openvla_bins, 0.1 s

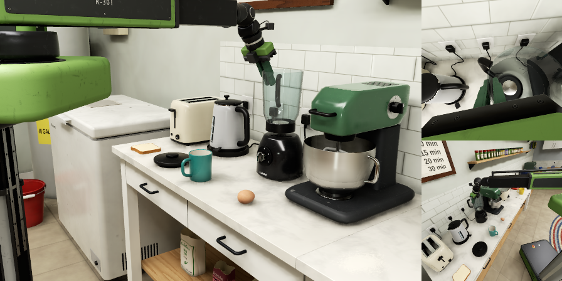R 210 -210 1466, 40 77 50, 67 13 -73, 9. Camera 506, 0 -97 -26

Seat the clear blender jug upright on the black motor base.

127 133 129 126 128 126 0
